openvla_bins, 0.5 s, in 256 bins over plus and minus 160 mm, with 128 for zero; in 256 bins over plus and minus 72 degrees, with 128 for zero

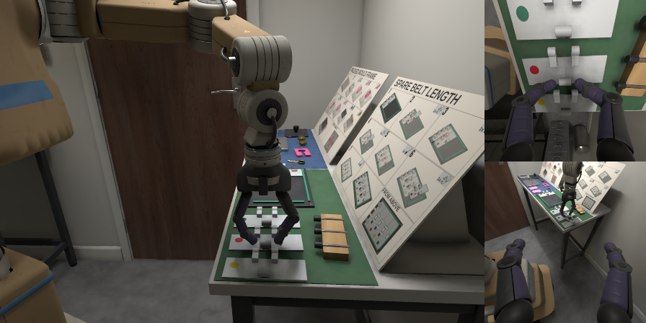R -247 46 220, 63 17 76, 74 16 -65, 126, tips 0 -74 146, 0 74 147. L 42 138 553, 5 94 34, 99 -2 -10, 29, tips 0 23 146, 0 -23 147. Camera 347, -6 -94 -34

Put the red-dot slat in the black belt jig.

128 128 128 128 128 128 255 128 128 128 128 128 128 128 131 129 128 128 128 46 128 123 128 128 132 128
